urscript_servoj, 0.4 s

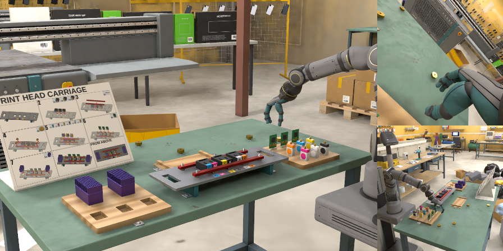R joints -128 -19 -123 102 -27 32 17, 547 -3 917, -1 1 -100, 100 1 -1, 42, tips 13 12 105, 20 66 106, 6 66 105. Torso joints 428. Base. Camera -735 1276 1390, 79 -55 -26, -57 -82 -1
servoj([-2.2341, -0.3274, -2.1425, 1.7853, -0.4736, 0.5640, 0.2975])
rq_move(122)
set_thumb([0.013, 0.012, 0.105])
set_index([0.020, 0.066, 0.106])
set_middle([0.006, 0.066, 0.105])
set_torso([0.428])
set_base([0.000, 0.000, 0.0000])

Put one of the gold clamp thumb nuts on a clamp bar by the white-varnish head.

servoj([-2.5773, -0.8487, -2.1927, 1.2333, -0.9457, 0.7752, 0.4695])
set_index([0.020, 0.067, 0.106])
set_base([0.000, 0.000, 0.0001])
